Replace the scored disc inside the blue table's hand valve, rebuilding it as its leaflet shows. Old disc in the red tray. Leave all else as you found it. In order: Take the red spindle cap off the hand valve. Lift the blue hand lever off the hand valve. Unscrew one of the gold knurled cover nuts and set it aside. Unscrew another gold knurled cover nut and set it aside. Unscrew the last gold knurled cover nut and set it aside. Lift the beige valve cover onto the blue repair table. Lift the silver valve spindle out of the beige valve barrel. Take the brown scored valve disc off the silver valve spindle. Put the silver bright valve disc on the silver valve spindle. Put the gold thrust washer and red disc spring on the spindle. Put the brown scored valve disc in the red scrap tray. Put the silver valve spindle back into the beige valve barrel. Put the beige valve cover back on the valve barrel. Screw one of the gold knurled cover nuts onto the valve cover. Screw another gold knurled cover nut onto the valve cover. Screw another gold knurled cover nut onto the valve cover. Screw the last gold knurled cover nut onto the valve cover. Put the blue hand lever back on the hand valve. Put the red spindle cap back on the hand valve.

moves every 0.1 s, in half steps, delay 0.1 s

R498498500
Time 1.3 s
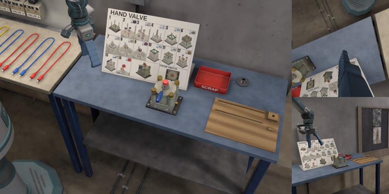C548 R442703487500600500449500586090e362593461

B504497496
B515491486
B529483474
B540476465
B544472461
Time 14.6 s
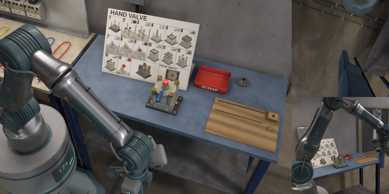C548 R495737358500600500534500594090e423627403

hold
R503464530502484500460
R507432562504468498460
R513426596504460498460
R517446613504458500462
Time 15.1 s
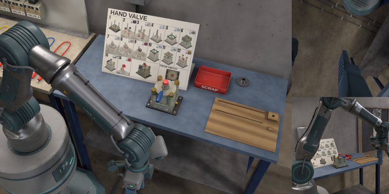C548 R496730364501600501523499597071e420625407

R524462625506456502500
R524472627506454502500
R522478629506454500500
R522480631508456500500
R522484631508456502500
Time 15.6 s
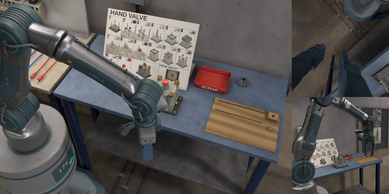C548 R502720395499600504483496598033e417621419

R524486629506456502500
R522490629506456504500
R524490629508456504500
R524494627508454504500
R524494627506454502500
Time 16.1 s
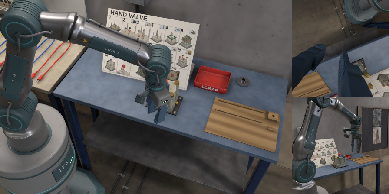C548 R508717429494600508446491584033e421622428

R524494627506456504500
R524496627506456504500
R526498625506456504500
R524500623504456504500
R521508607504460504500
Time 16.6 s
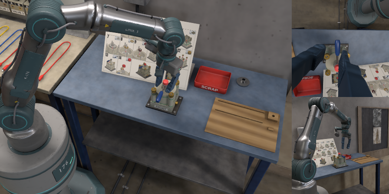C548 R514716462488599507418486555033e432628439

R516516585504468504500
R508512548504482502500
hold
hold
R498496498
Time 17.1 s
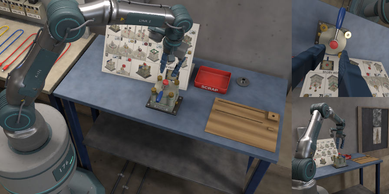C548 R518719481483598506408482534033e440635448

R498506500
R494546494
R490582490
R492574490
R496540496
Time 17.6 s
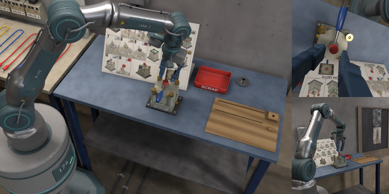C548 R517728480483598506408482534033e441635448

R498512498
R500500498
hold
hold
hold
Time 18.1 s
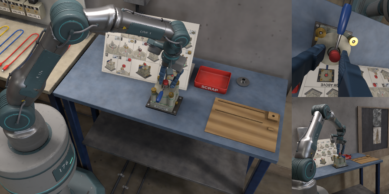C548 R517734479484598506408482534033e442636448

hold
hold
R496494498
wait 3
R498498498500500500467
hold
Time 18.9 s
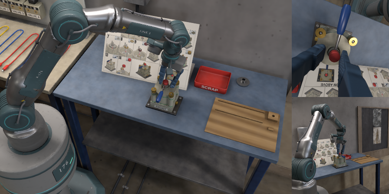C548 R517733479484598506408482534033e442636448

hold
hold
hold
R496486498
R496472498
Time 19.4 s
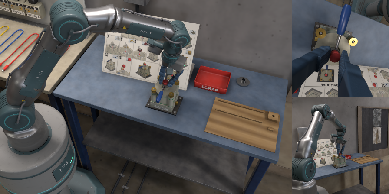C548 R517733479483598506408482534022e442636448

R496462498
R494464502
R475472523
R450478548
R429496569
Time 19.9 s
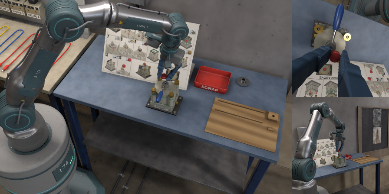C548 R514726482484598506408483534022e439634448

R422522578
R425550574
R435570565
R450592550
R464604536
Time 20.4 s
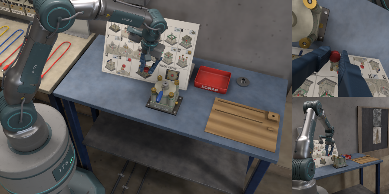C548 R496737501484599506408483534022e431631455

R479600519
R488588509
R494566502
R496548500
R498528498
